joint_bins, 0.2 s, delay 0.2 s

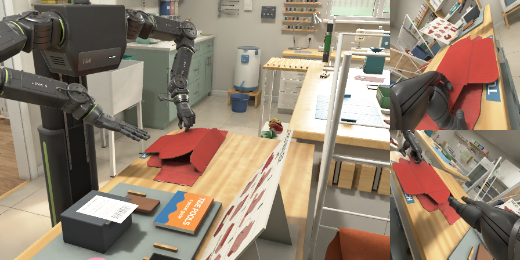R joints 71 72 -113 138 10 -35 62, 358 -156 102, 12 10 -99, 75 65 16, 41, tips 57 74 73, 29 123 78, 5 131 83, -20 124 78, -42 104 69. L joints 57 81 -115 129 -15 -26 79, 319 238 26, 8 -6 -99, -82 56 -10, 30, tips 13 -10 91, 13 -69 91, 5 -36 63, -8 -34 55, -18 -33 50. Torso joints 815. Base. Camera 1117 -887 535, -52 78 -34, 83 56 2

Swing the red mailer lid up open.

128 128 128 128 128 128 128 129 128 128 128 128 128 128 128 128 128 128 128 128 128 128 128 138 139 132 143 151 118 116 96 128 128 128 128 128 128 128 128 128 128 128 128 128 128 128 128 128 128 128
